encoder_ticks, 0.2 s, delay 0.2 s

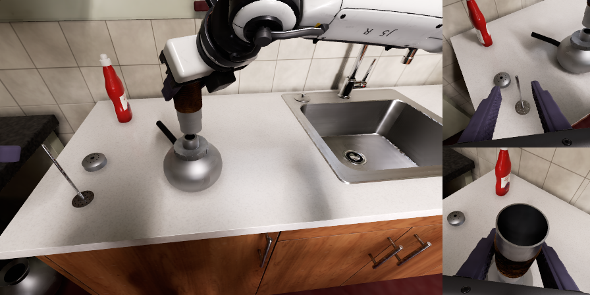R joints 112 32 -89 111 -112 67 62, 552 -10 234, 70 33 -63, 43 -90 0, 56. L joints 40 101 -19 132 -80 51 14, 449 286 207, 68 -36 -64, -46 -89 0, 50. Torso joints 350. Base. Camera 153 -15 417, 74 -14 -66, -18 -98 0
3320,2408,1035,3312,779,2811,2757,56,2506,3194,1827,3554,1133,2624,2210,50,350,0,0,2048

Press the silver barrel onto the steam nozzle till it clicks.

3303,2402,1025,3326,749,2808,2782,46,2506,3195,1827,3554,1133,2624,2210,50,350,0,0,2048
